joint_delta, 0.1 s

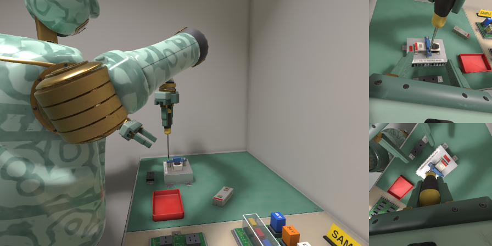R joints 122 -9 -107 67 -89 96 -73, 481 101 226, -3 2 -100, 91 41 -2, 29. L joints 14 44 -12 140 76 -75 -160, 433 153 147, 55 -62 -56, -75 -67 0, 70. Torso joints 283. Base. Camera -23 -586 388, 64 74 -19, 75 -66 -3

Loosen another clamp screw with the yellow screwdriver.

R502508503518496484808471 L500500500500499500500500 B500500500
